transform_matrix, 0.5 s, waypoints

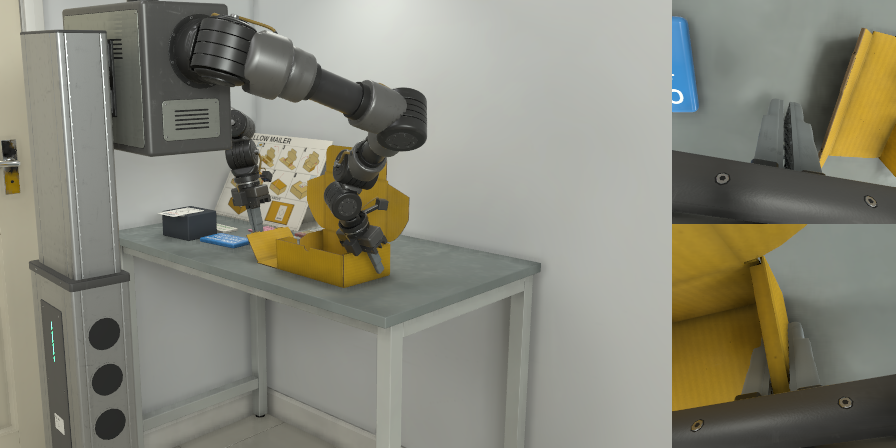R 562 -115 30, 54 4 -84, 7 -100 0, 9. L 496 285 61, 12 -15 -98, 5 -99 15, 4. Base. Camera -687 -1454 525, 63 75 -21, 77 -64 0
right matrix: 0.842 0.071 0.535 0.562 0.060 -0.997 0.037 -0.115 0.536 0.001 -0.844 0.030; gripper: 0.009
left matrix: 0.992 0.047 0.119 0.496 0.064 -0.987 -0.148 0.285 0.111 0.155 -0.982 0.061; gripper: 0.004
base: 0.000 0.000 0.000

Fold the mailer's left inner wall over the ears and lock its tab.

right matrix: 0.836 0.069 0.544 0.564 0.058 -0.998 0.037 -0.115 0.545 0.000 -0.838 0.023; gripper: 0.008
left matrix: 0.992 0.044 0.120 0.500 0.067 -0.978 -0.196 0.248 0.109 0.202 -0.973 0.020; gripper: 0.007
